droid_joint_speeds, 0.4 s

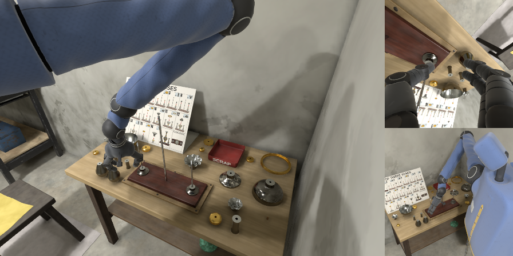R joints 37 99 -87 135 -27 -39 44, 381 -564 846, 34 -11 -93, 47 88 7, 65, tips 0 -45 176, 15 43 178, -15 43 178. Torso joints 807. Base. Camera -375 -378 1493, 67 -50 -54, -61 -79 -2

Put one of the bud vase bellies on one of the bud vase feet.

[0.23, -0.46, 0.43, -0.14, -1.01, 0.15, 0.23, 0.57, 0.000, 0.000, 0.000, 0.000, 0.000, 0.000, 0.000, 0.000, 0.000, 0.000, 0.000, 0.000, 0.000]
